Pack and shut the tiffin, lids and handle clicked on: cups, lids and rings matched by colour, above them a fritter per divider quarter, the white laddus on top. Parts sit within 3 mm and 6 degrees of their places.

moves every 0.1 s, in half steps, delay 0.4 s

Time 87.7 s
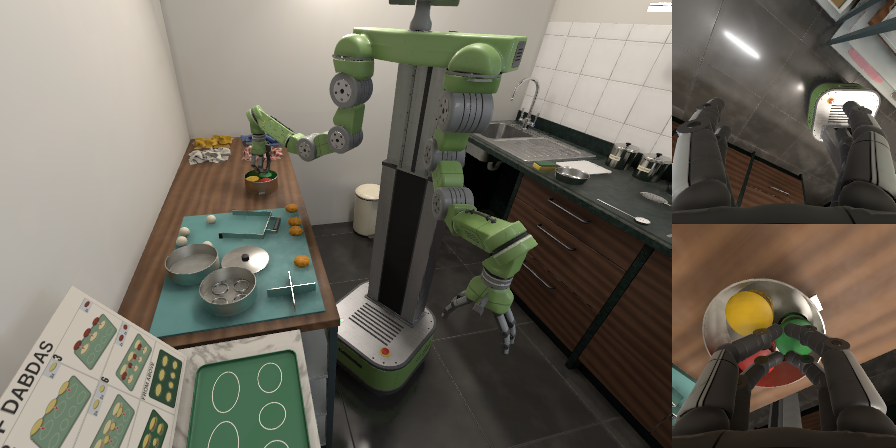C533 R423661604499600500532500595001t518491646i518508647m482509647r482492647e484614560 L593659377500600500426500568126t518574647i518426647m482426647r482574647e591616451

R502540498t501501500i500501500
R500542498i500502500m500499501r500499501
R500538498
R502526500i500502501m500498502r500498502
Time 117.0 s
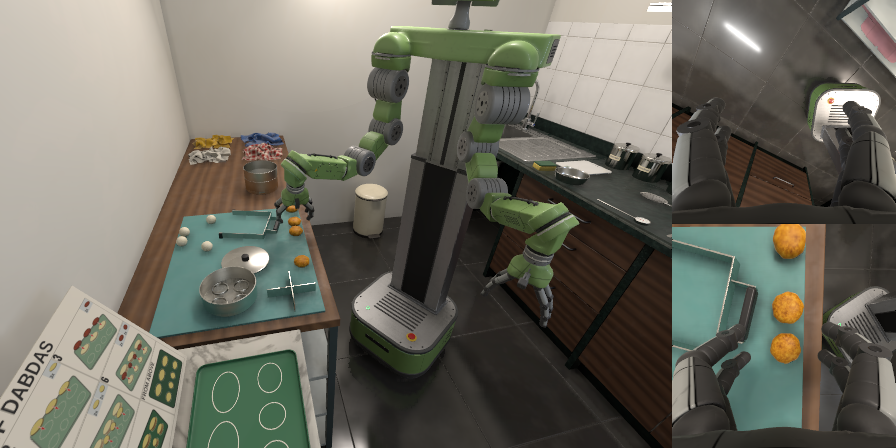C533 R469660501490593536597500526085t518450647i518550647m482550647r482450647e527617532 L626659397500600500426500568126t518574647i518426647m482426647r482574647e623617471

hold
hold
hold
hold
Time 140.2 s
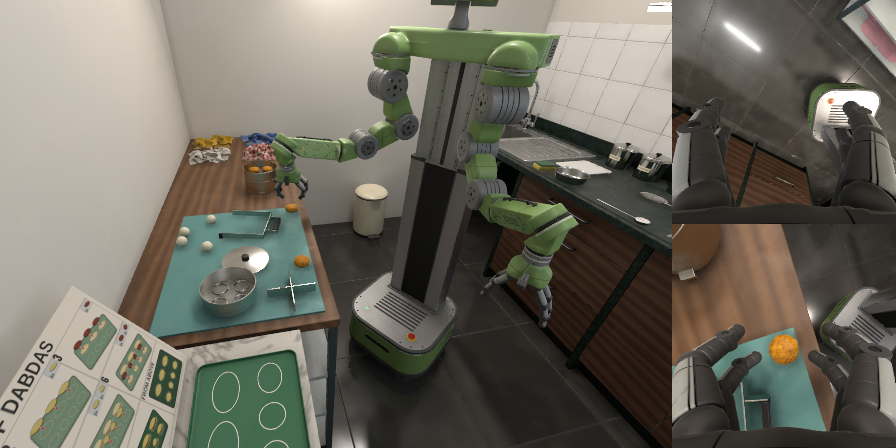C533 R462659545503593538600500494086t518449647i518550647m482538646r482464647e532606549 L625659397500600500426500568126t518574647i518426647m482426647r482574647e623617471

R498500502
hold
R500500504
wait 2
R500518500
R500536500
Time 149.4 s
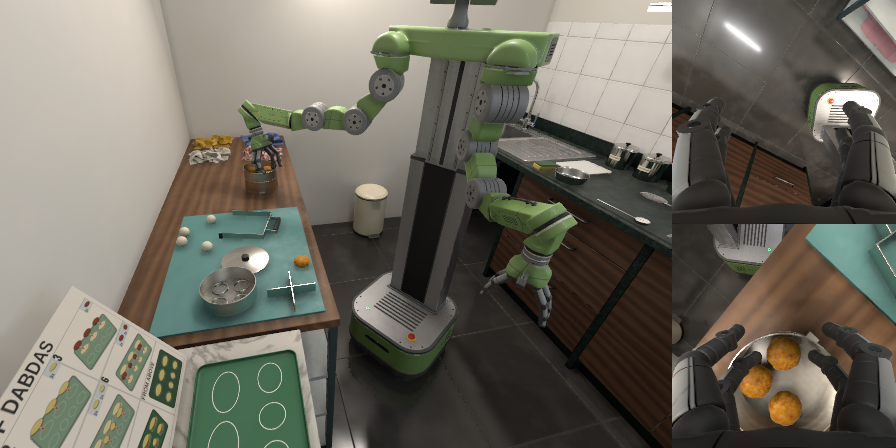C533 R433647585530593479444500417086t518449647i518550647m482537647r482464647e488586574 L625659397500600500426500568126t518574647i518426647m482426647r482574647e623617471

R548516381500492498500
R548518383498490498500e544524450
R548518383498490498500e541512453 Le500500500
R546516384498490498500e537516455
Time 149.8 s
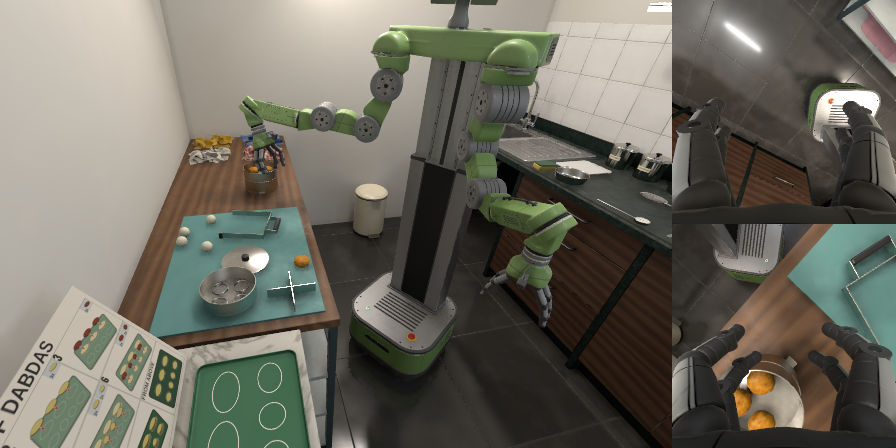C533 R442644561531593482448501414086t518449647i518550647m482537646r482464647e498587562 L625659397500600500426500568126t518574647i518426647m482426647r482574647e623617471

R546516384498492500500e533518458
R546516384498492500500e529518460
R546516384498490498500e523516459
R546516384498490498500e517514460
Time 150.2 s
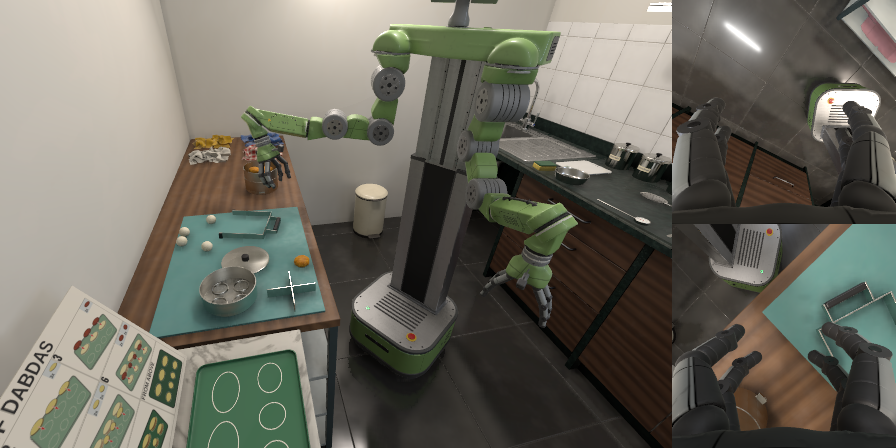C533 R451648536533593484455501411086t518449647i518550647m482537646r482464647e508591552 L625659397500600500426500568126t518574647i518426647m482426647r482574647e623617471

R546514384498490500500
R547516386498490500500
R547516386498492500500
R545516386498492500500
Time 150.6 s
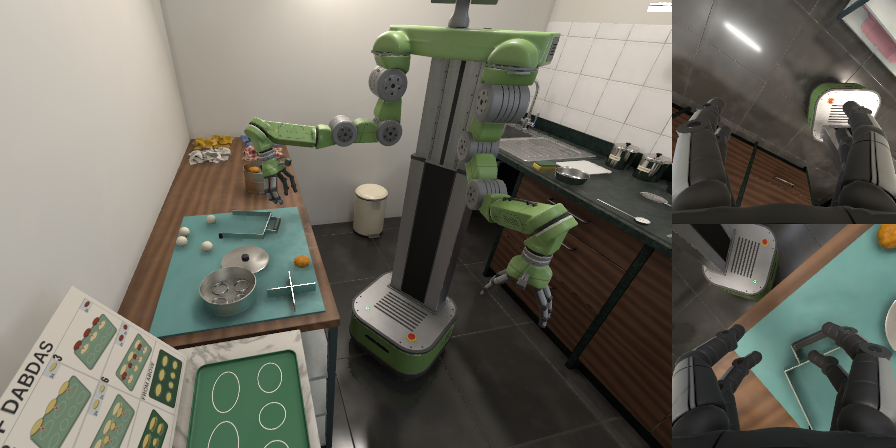C533 R461651512534593486461501408086t518449647i518550647m482537646r482464647e513594544 L625659397500600500426500568126t518574647i518426647m482426647r482574647e623618471

R544516384498492500500
R543516386498492500500e495508444
R541514392498494500500
R537512405498496500500
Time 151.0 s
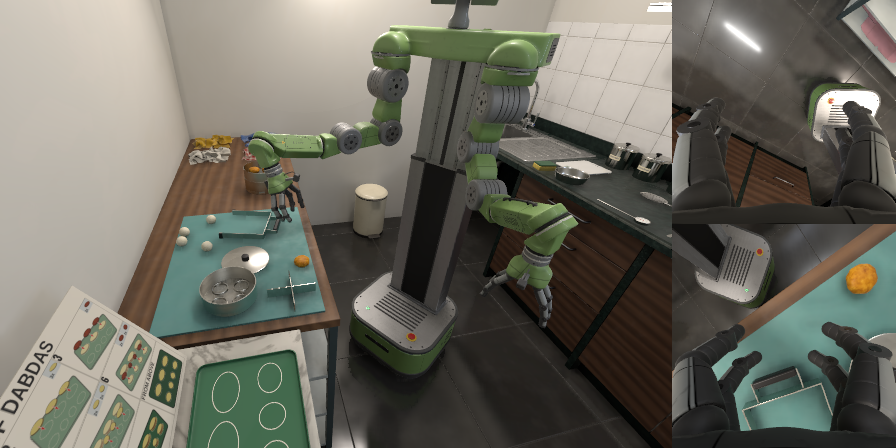C533 R471655487535593489467501405086t518449647i518550647m482537646r482464647e515600534 L625659397500600500426500568126t518574647i518426647m482426647r482574647e623618471

R529508424498496500500
R521506443
R515504460
R509502475
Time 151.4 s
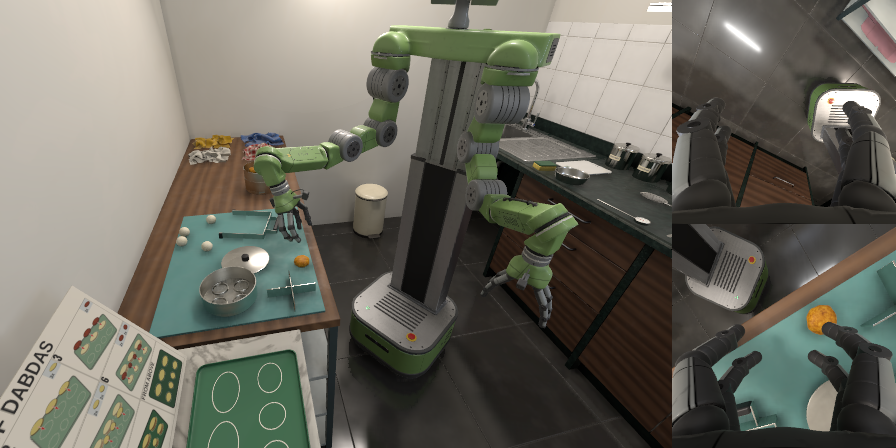C533 R478658467536593491472501404086t518449647i518550647m482537646r482464647e514601522 L625660397500600500426500568126t518574647i518426647m482426647r482574647e623618471

R505500487498500500500
R503500494
R503500496
hold
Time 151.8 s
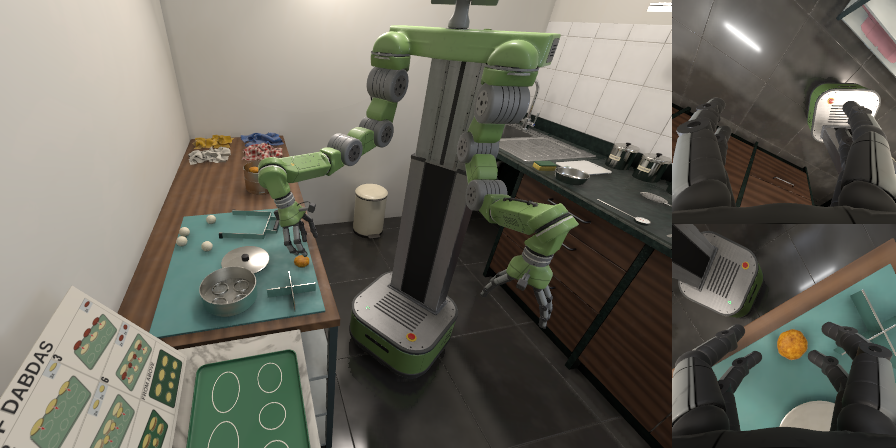C533 R483659454536593491473501404086t518449647i518550647m482537646r482464647e513601516 L625660397500600500426500568126t518574647i518426647m482426647r482574647e623618471

hold
hold
R500498502
R500502502
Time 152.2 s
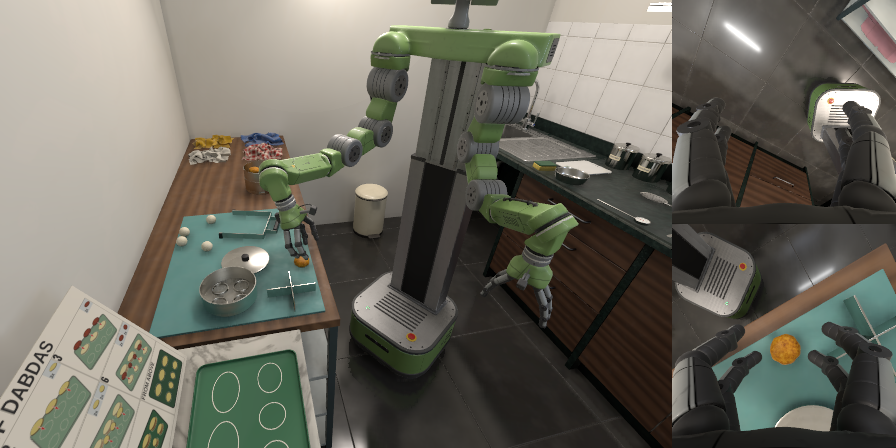C533 R483660453536593491473501404086t518449647i518550647m482537646r482464647e513601516 L625660397500600500426500568126t518574647i518426647m482426647r482574647e623618471

R500518502
R500534502
R500540502
R500540502
R500532504
R500522502
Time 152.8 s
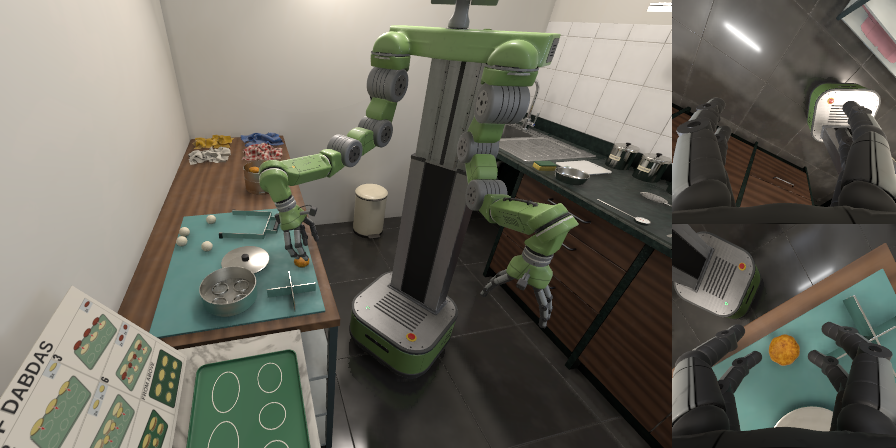C533 R483662453536593491474501404086t518449647i518550647m482537646r482464647e513602516 L625660397500600500426500568126t518574647i518426647m482426647r482574647e623618471

R500514502
R500510502
R500506502
hold
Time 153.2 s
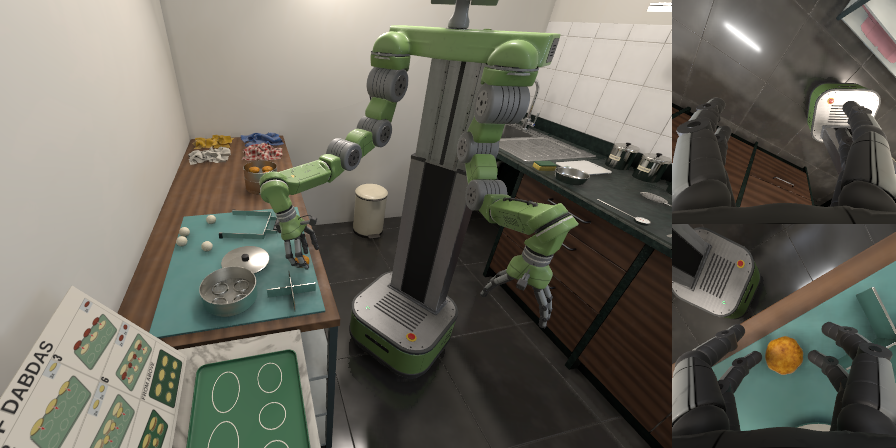C533 R483671453536593491474501404086t518449647i518550647m482537646r482464647e513605515 L625660397500600500426500568126t518574647i518426647m482426647r482574647e623618471

hold
hold
hold
hold
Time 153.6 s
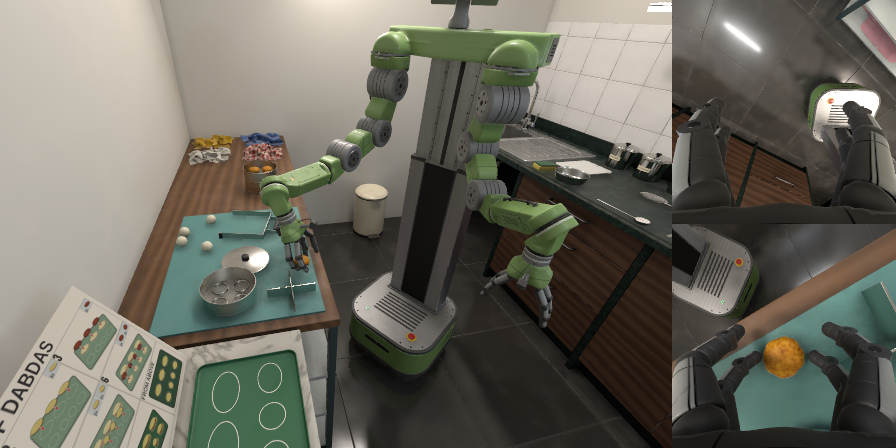C533 R483672453536593490473500404086t518449647i518550647m482537646r482464647e513606515 L625660397500600500426500568126t518574647i518426647m482426647r482574647e623618471

R498500504
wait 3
Rm500496501r500505500
hold
Rm500496500r500505500
Rm500495500r500505500
Rm500495500r500505500
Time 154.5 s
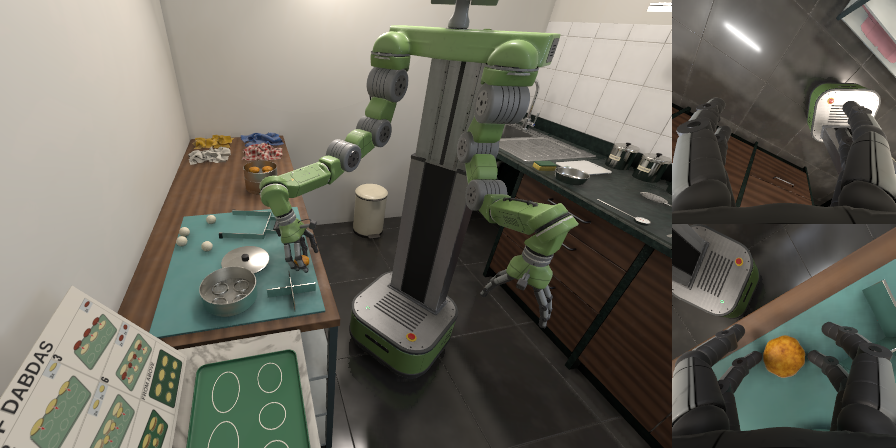C533 R483672453536593490473500404086t518449647i518550647m482537646r482464647e513606515 L625660397500600500426500568126t518574647i518426647m482426647r482574647e623618471

Rr500506499
hold
hold
Rm500495499
hold
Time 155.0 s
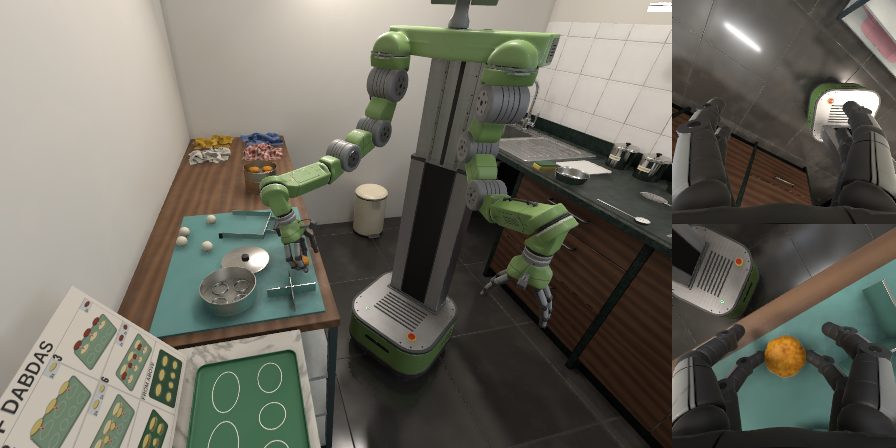C533 R483672453536593490473500404086t518449647i518550647m482533647r482469647e513606515 L625660397500600500426500568126t518574647i518426647m482426647r482574647e623618471

hold
R496480515500502500500
R487462530500506500500
R474458553498516500500
R461464579500524500500
R451468599500532500500
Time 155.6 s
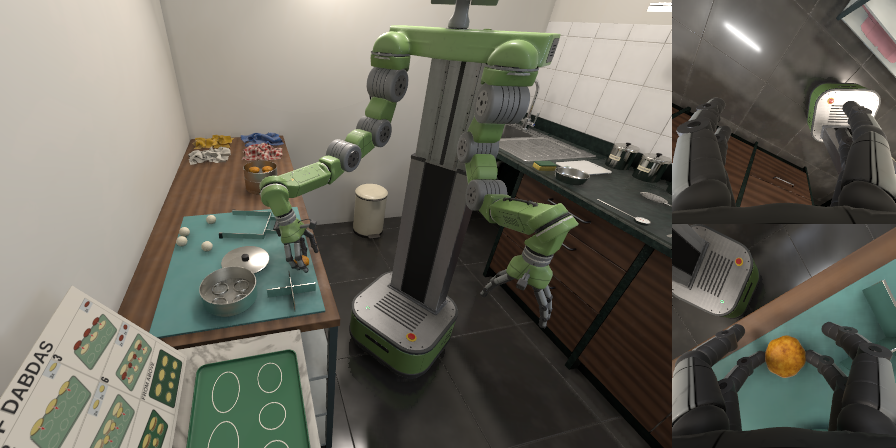C533 R483672453536593491473501404086t518449647i518550647m482532647r482470647e513606516 L625660397500600500426500568126t518574647i518426647m482426647r482574647e623618471

R444472605500536500500
R443474608502540498500
R443474610502544498500
R443474610502548500500
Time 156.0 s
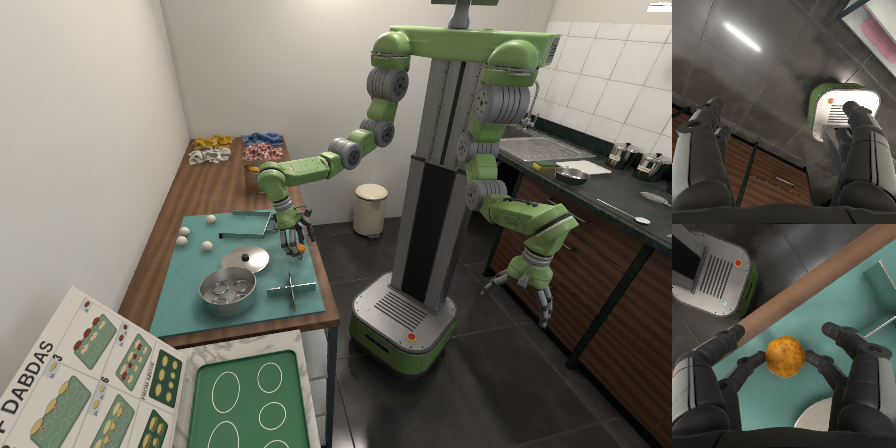C533 R475663468533593484458499409086t518449647i518550647m482532647r482470647e514607527 L625660397500600500426500568126t518574647i518426647m482426647r482574647e623618471

R443474610502550500500
R443472608502550500500
R441474610502552500500
R441472610500552500500
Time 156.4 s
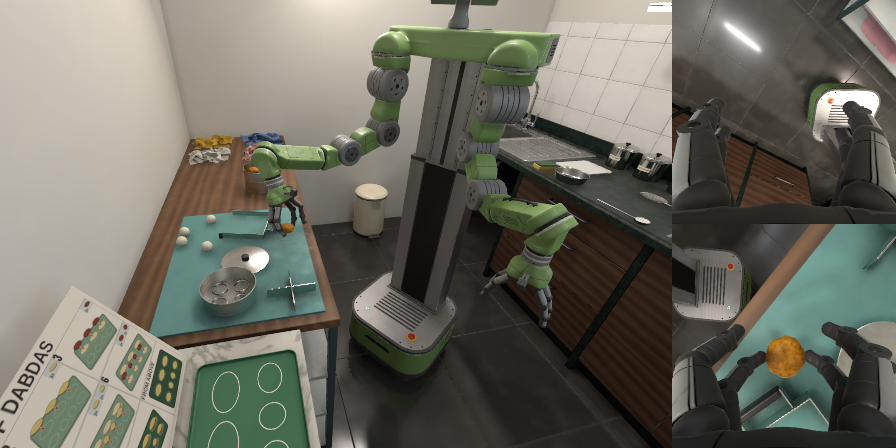C533 R464658488528593475435500424086t518449647i518550647m482532647r482471647e515609539 L625660397500600500426500568126t518574647i518426647m482426647r482574647e623618471

R443474608500552500500e489492540
R443474608502552500500
R443474610502552500500
R441474610502552500500
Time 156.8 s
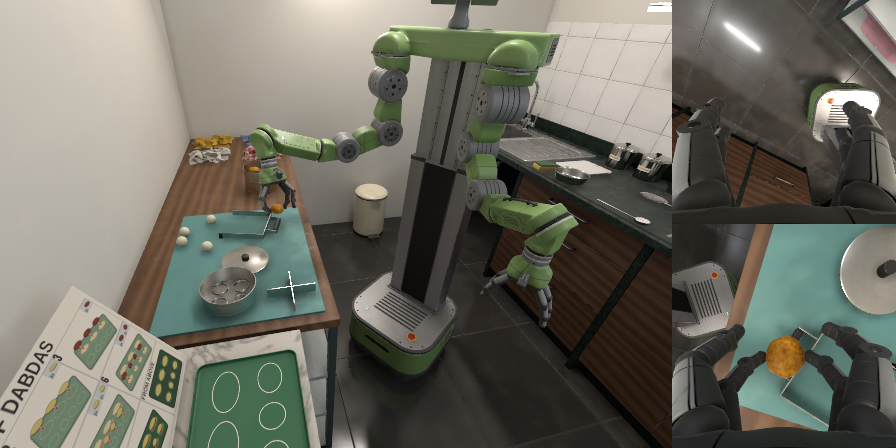C533 R451653511517593467411500454086t518449647i518550647m482532647r482471647e514609549 L625659397500600500426500568126t518574647i518426647m482426647r482574647e623618471

R441472610502550502500
R443472610500548502500
R443472612500548502500
R443472612502546500500
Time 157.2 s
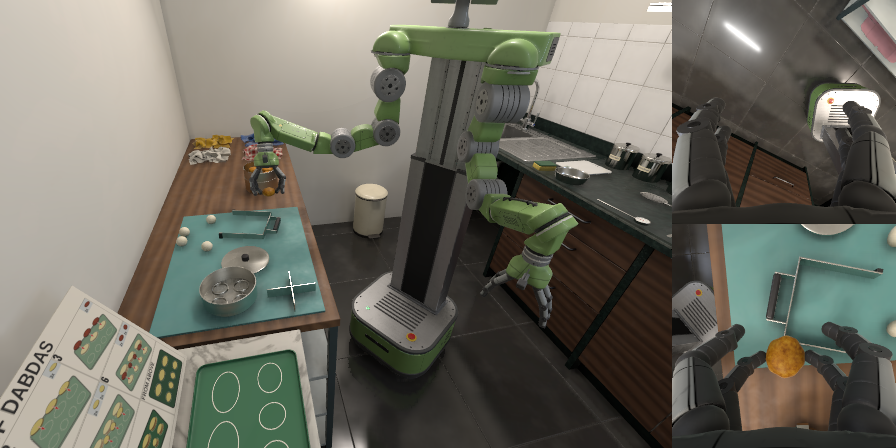C533 R437647536502593462400501495086t518449647i518550647m482532647r482471647e510607557 L625659397500600500426500568126t518574647i518426647m482426647r482574647e623617471

R445472609502542500500
R448478601502536502500e463472543
R454486590502530502500e470472538
R464496573500522502500
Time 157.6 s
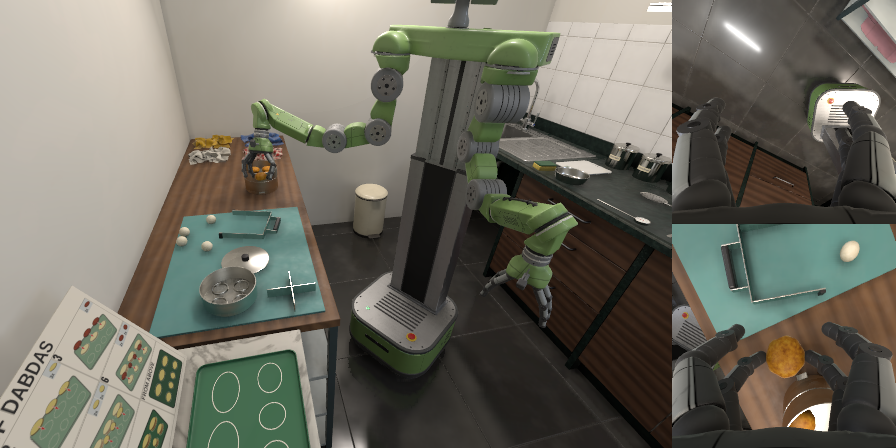C533 R425642557491593463403501526086t518449647i518550647m482532647r482471647e503604566 L625659397500600500426500568126t518574647i518426647m482426647r482574647e623617471

R474506553500516502500
R485514530502510502500
R494518515502508502500
R499514506
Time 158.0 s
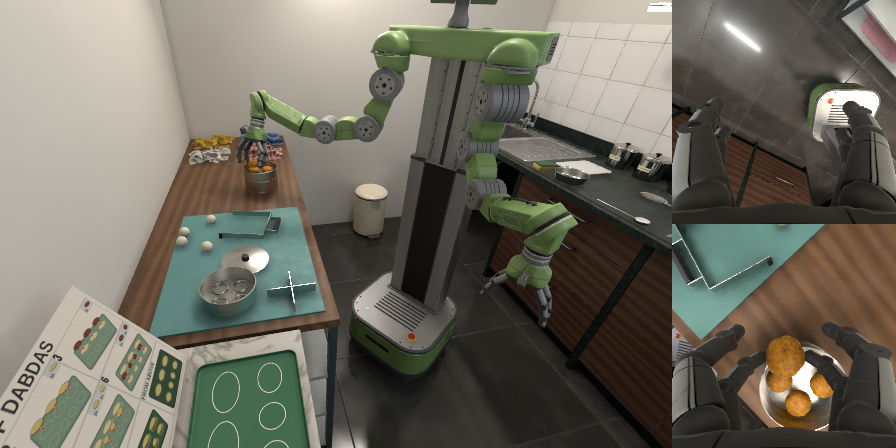C533 R414638578483593467413501549086t518449647i518550647m482532647r482471647e495599575 L625659397500600500426500568126t518574647i518426647m482426647r482574647e623617471

R502508502
R502504502500502500500
R502502500
R502500500
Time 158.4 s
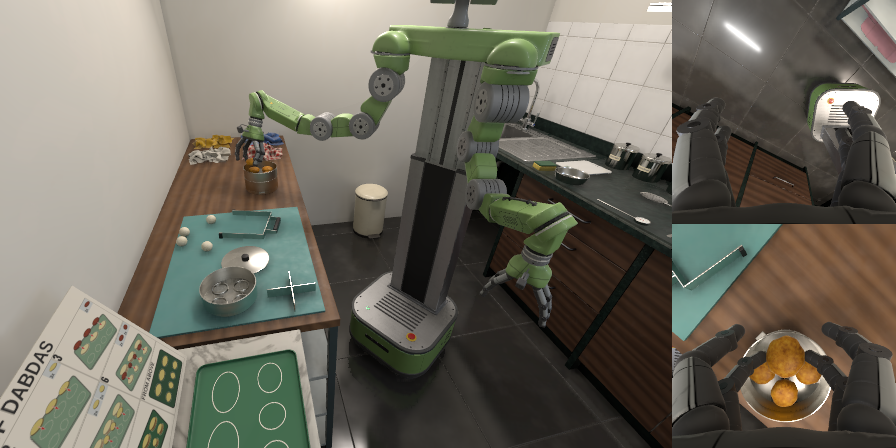C533 R411642584480593469417500555086t518449647i518550647m482532647r482471647e494599577 L625659397500600500426500568126t518574647i518426647m482426647r482574647e623617471

hold
hold
hold
hold
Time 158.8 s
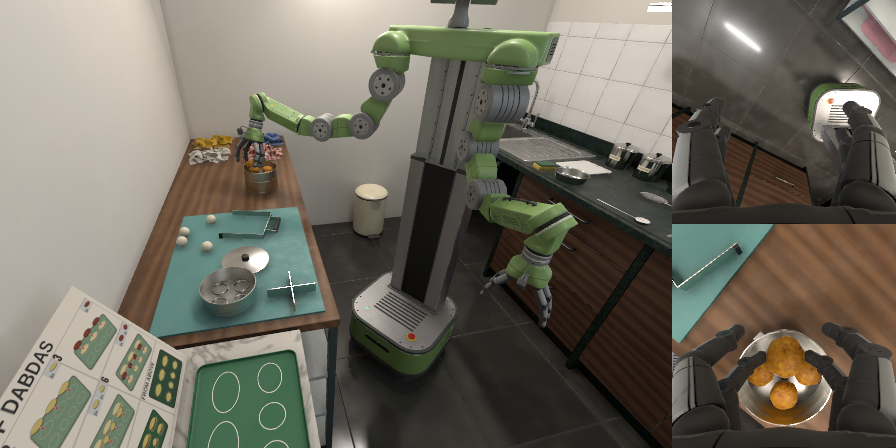C533 R411643584479593469417500556086t518449647i518550647m482532647r482471647e494600577 L625659397500600500426500568126t518574647i518426647m482426647r482574647e623617471

hold
R504496500
R506496497
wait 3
R504520500
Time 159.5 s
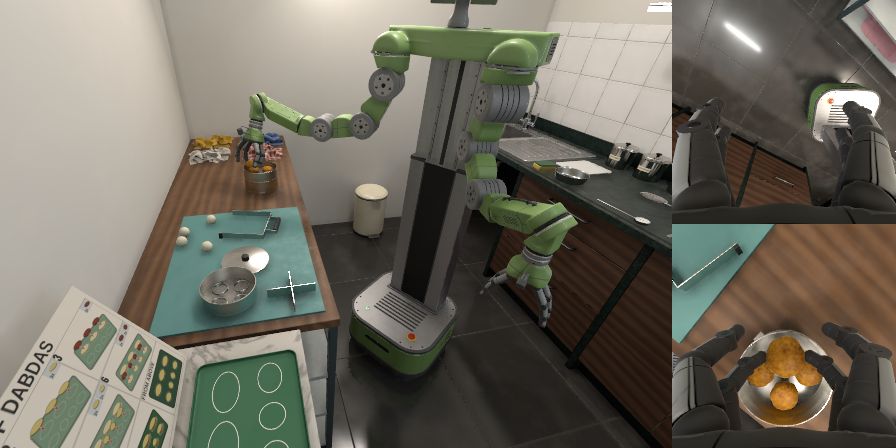C533 R411643584479593469417500556086t518449647i518550647m482531647r482471647e495600577 L625659397500600500426500568126t518574647i518426647m482426647r482574647e623617471

R506540499
R506552499
R504548500
R504538500
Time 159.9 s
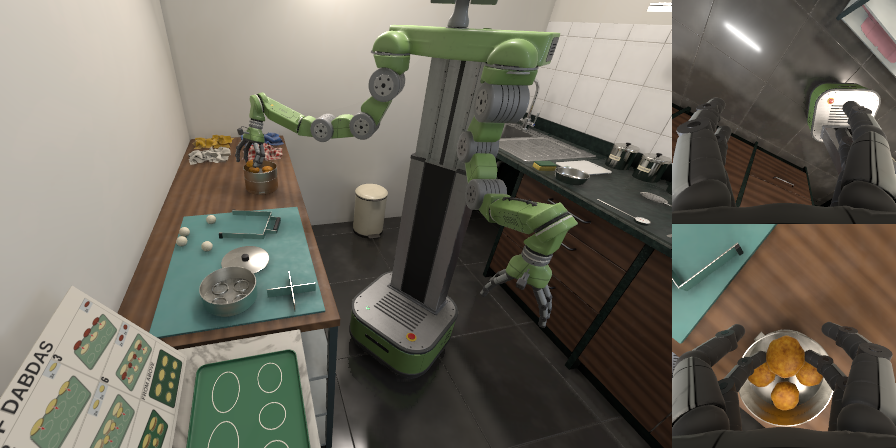C533 R411646584480593469417501556086t518449647i518550647m482531647r482471647e495601576 L625659397500600500426500568126t518574647i518426647m482426647r482574647e623617471

R502524500
R502514500
R502510500
hold
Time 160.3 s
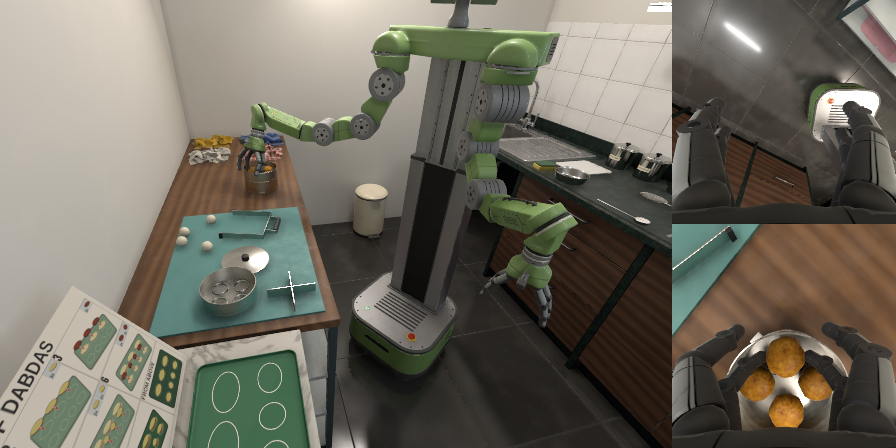C533 R412655583480593469417501556086t518449647i518550647m482531647r482471647e496604576 L625659397500600500426500568126t518574647i518426647m482426647r482574647e623617471

hold
hold
R502496502
R502494502
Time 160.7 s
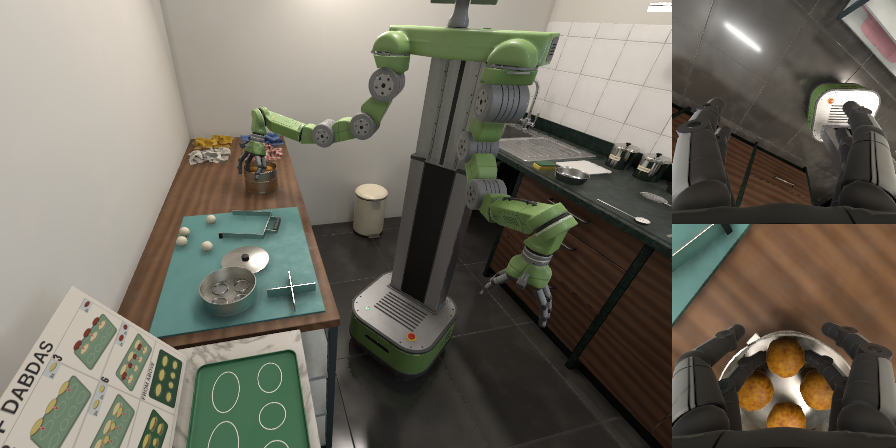C533 R411658583479593469417501556086t518449647i518550647m482531647r482471647e496605576 L625659397500600500426500568126t518574647i518426647m482426647r482574647e623617471

hold
R500498502
hold
R502500502
hold
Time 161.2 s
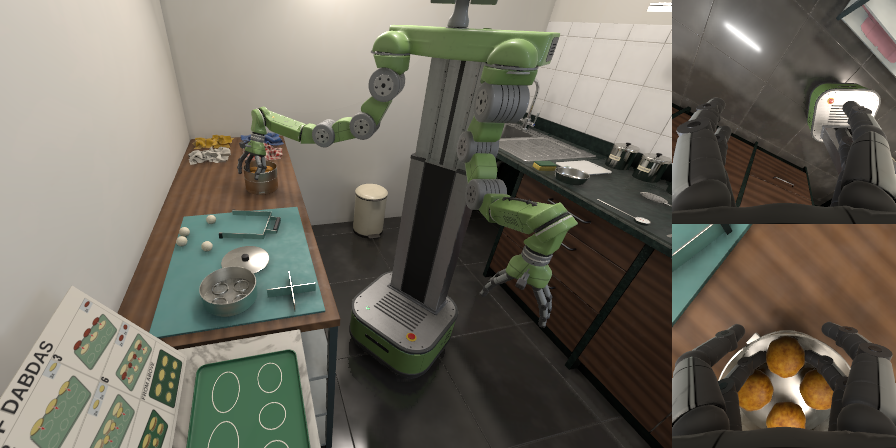C533 R411657584479593469417500556086t518449647i518550647m482531647r482471647e496605576 L625659397500600500426500568126t518574647i518426647m482426647r482574647e623617471

hold
hold
Rm500505500r500495500
hold
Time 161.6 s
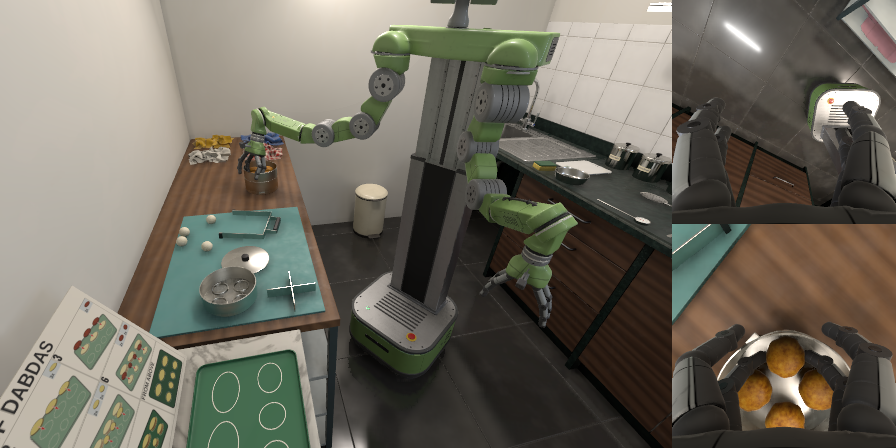C533 R411658584479593469417500556086t518449647i518550647m482531647r482471647e496605576 L625659397500600500426500568126t518574647i518426647m482426647r482574647e623617471

Rm500506501r500495501
R502498500m500504500r500495500
Rr500497500
hold
hold
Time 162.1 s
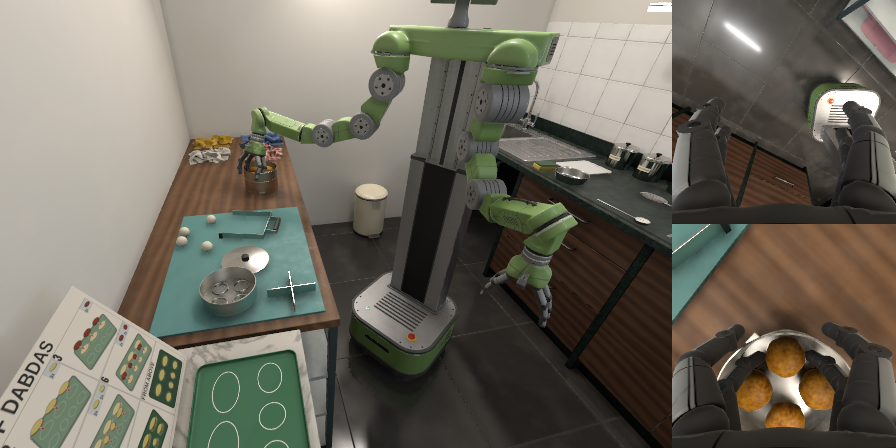C533 R411657584479593469417500556086t518449647i518550647m482537647r482465647e496605576 L625659397500600500426500568126t518574647i518426647m482426647r482574647e623617471

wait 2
R502474500
R504448498
R514428486500494500500
R530426468500486500500
R555450439500478500500
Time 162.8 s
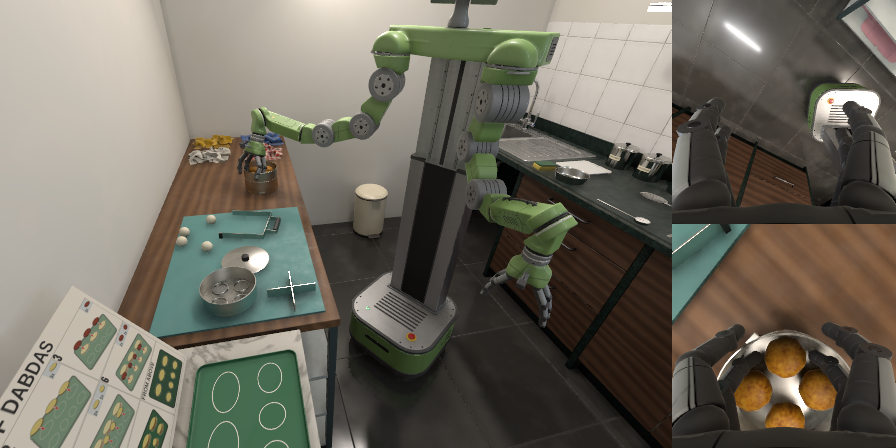C533 R411654584479593469417500556086t518449647i518550647m482538647r482464647e496605576 L625659397500600500426500568126t518574647i518426647m482426647r482574647e623617471

R576482416500468500500
R587504403498460498500
R587512401498456498500e561516456 Le500502500
R587514403498454498500
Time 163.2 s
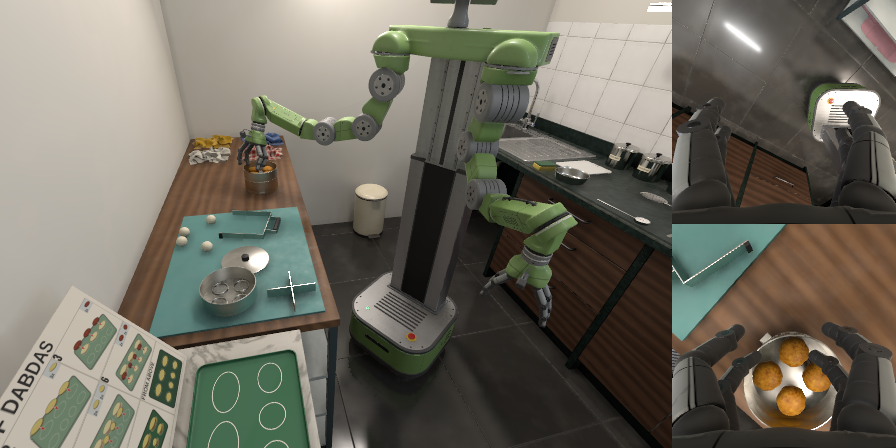C533 R417643577481593468413499549086t518449647i518550647m482538647r482464647e499604573 L625659397500600500426500568126t518574647i518426647m482426647r482574647e623617471

R589516403498452498500
R589516403498450498500
R589516403498448498500
R587516405498446498500
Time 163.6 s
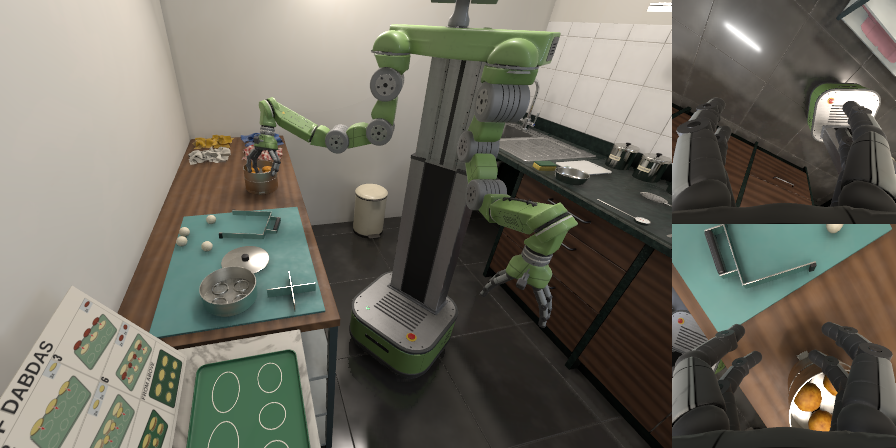C533 R437644554493593463401499517086t518449647i518550647m482538647r482464647e512608564 L625659397500600500426500568126t518574647i518426647m482426647r482574647e623618471

R589516405498444496500
R587514407498446496500
R587516407498448498500
R587516407498448498500
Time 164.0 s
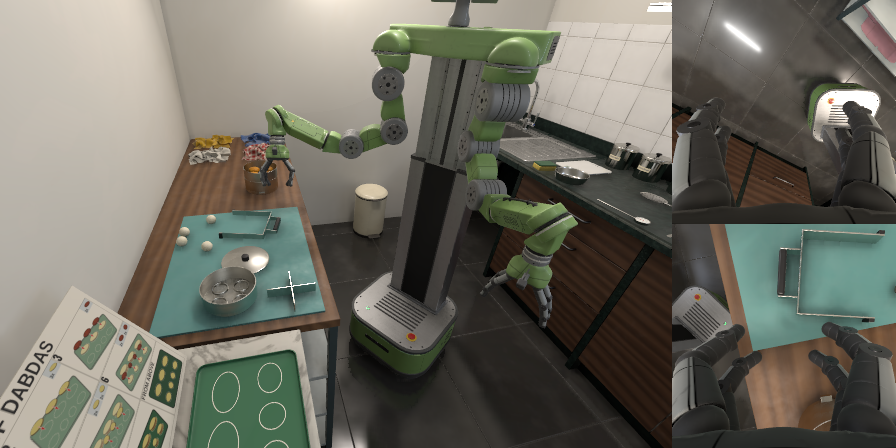C533 R453647536505592462401499484086t518449647i518550647m482538647r482464647e524610557 L625659397500600500426500568126t518574647i518426647m482426647r482574647e623618471

R587516407498450498500
R585514407498452498500
R586516409498456496500
R578514416498462496500
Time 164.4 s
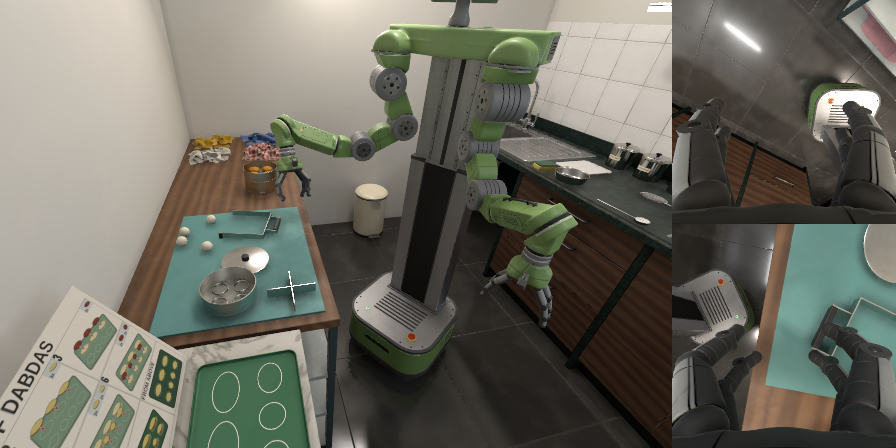C533 R472650517520592467414500449086t518449647i518550647m482538647r482464647e533610552 L625659397500600500426500568126t518574647i518426647m482426647r482574647e623618471

R570512425498468498500
R557510441498476498500
R545508454498482498500
R531506470498488498500
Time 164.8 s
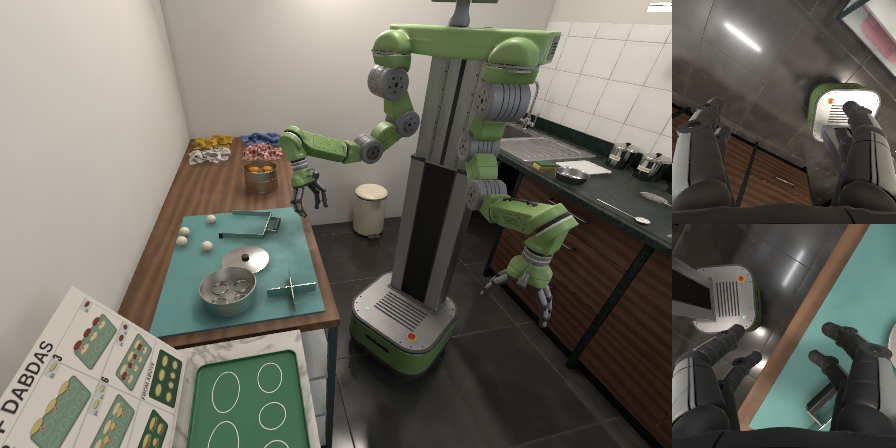C533 R491654496531592475436501423086t518449647i518550647m482538647r482464647e537612549 L625660397500600500426500568126t518574647i518426647m482426647r482574647e623618471

R520502479498492500500
R513500488
R507500493
R504500498
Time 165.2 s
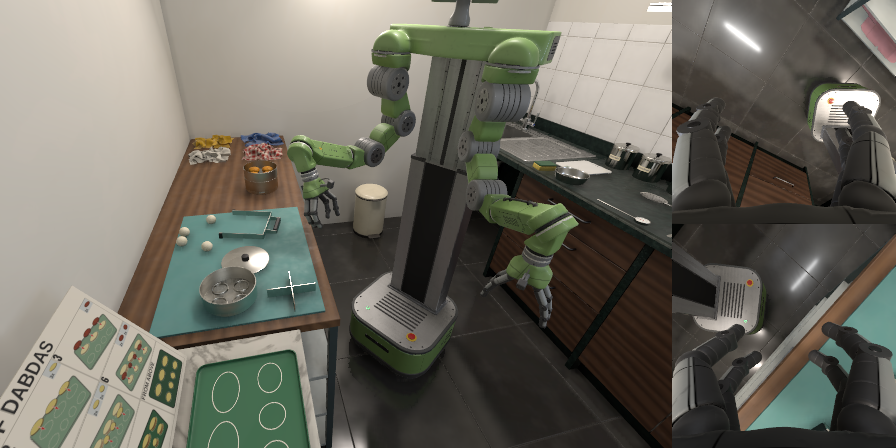C533 R499655487534592479446500416086t518449647i518550647m482538647r482464647e538614546 L625660397500600500426500568126t518574647i518426647m482426647r482574647e623618471

R504500500500498500500
R502500500
hold
hold
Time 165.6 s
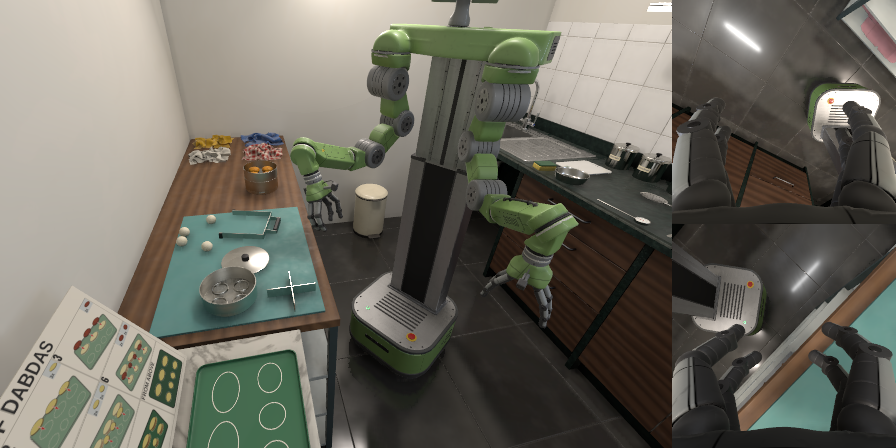C533 R501655485534592479447500415086t518449647i518550647m482538647r482464647e538614546 L625660397500600500426500568126t518574647i518426647m482426647r482574647e623618471

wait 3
R498500504
hold
hold
R500500502
hold
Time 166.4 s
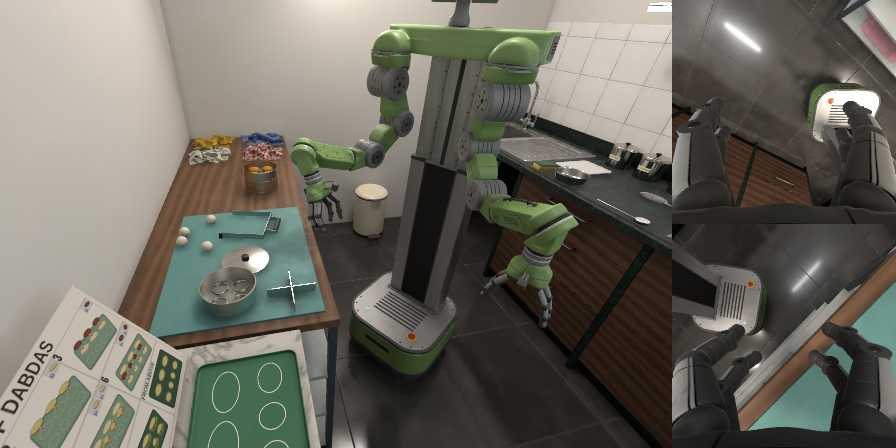C533 R501656485534592479448500415086t518449647i518550647m482538647r482464647e538614546 L625660397500600500426500568126t518574647i518426647m482426647r482574647e623618471

hold
B505502500
B514505500
B525510500
B535513500
B544517500
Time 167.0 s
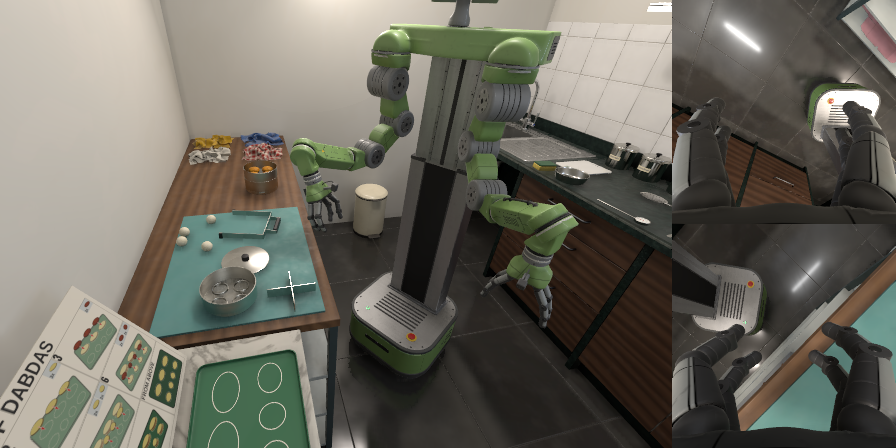C533 R500656485534592479448500415086t518449647i518550647m482538647r482464647e538614545 L625659396500600500426500568126t518574647i518426647m482426647r482574647e623618470

B550519500
B554521499
B558521499
B558521500
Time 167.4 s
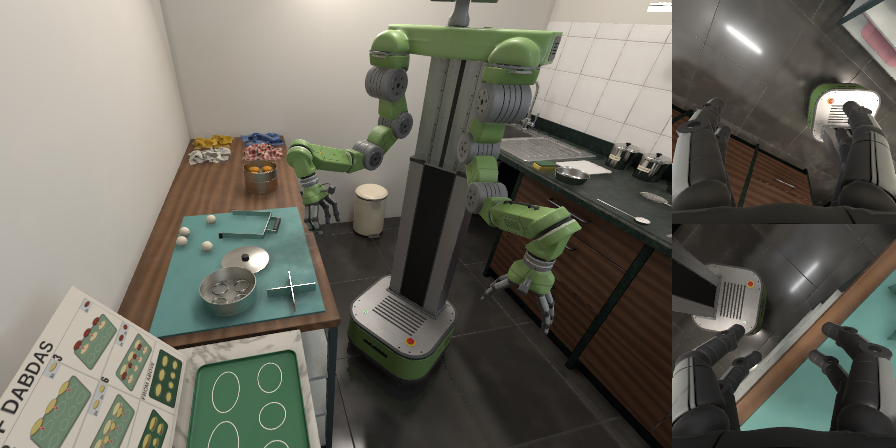C533 R496655474534592479448500415086t518449647i518550647m482538647r482464647e532614531 L621659386500600500426500568126t518574647i518426647m482426647r482574647e618618457

B557521500
B554521500
R502498504 B549519499
B541516500
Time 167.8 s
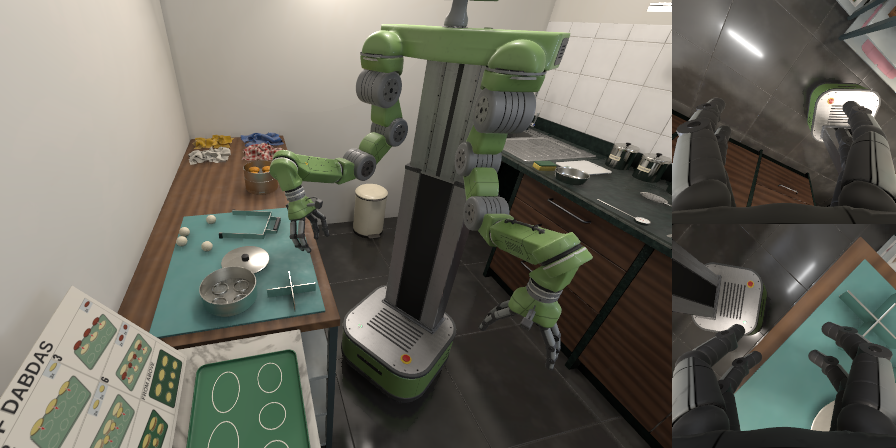C533 R485656447534592479448500415086t518449647i518550647m482538647r482464647e522614508 L610660359500600500426500568126t518574647i518426647m482426647r482574647e608618433

B534512500
B525509500
B514505500
hold
